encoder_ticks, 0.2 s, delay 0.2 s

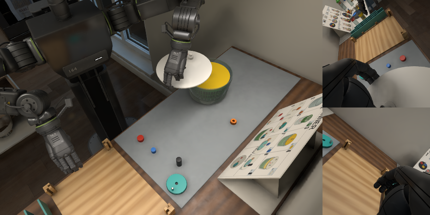R joints 127 51 -125 120 71 -61 74, 514 -189 195, 0 0 -100, 100 0 0, 59, tips 13 3 105, 18 75 106, 3 75 105, -10 76 102, -24 78 91. L joints 116 61 -100 107 113 -74 -18, 468 219 252, -8 17 -98, -45 87 19, 55, tips 13 -5 105, 21 -73 105, 6 -73 105, -9 -35 47, -18 -35 43. Torso joints 741. Base. Camera 968 -89 804, -58 28 -77, 53 84 -10
3495,2631,631,3419,2855,1356,2893,59,13,3,105,18,75,106,3,75,105,-10,76,102,-24,78,91,3369,2747,910,3265,3337,1211,1847,55,13,-5,105,21,-73,105,6,-73,105,-9,-35,47,-18,-35,43,741,0,0,2048

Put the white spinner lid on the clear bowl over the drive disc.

3494,2631,630,3419,2852,1357,2895,60,13,3,105,18,75,106,3,76,105,-10,76,102,-24,78,91,3344,2900,886,3239,3302,1187,1740,40,13,-20,104,19,-65,105,5,-64,104,-9,-35,47,-18,-35,43,742,0,0,2048
